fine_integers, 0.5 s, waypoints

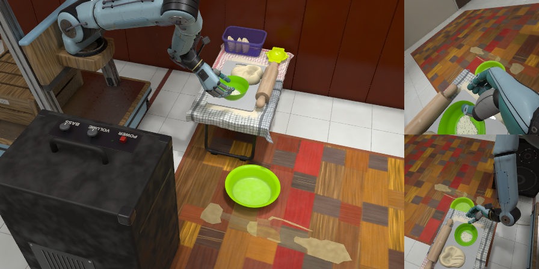R 798 101 366, 63 51 -59, 48 -85 -22, 32, tips 15 23 125, 21 71 126, 4 70 125, -13 71 121, -27 72 110. Camera 1102 -1216 1382, -22 69 -69, 96 29 -1
79803,10068,36613,-24268,-4950,-11197,3247,1465,2280,12475,2072,7064,12571,372,6989,12533,-1258,7107,12147,-2714,7236,10963

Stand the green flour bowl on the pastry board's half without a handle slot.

76493,7451,41370,-24258,-4971,-11222,3234,1470,2310,12444,2076,7081,12564,375,6969,12530,-1255,7115,12144,-2739,7174,10959
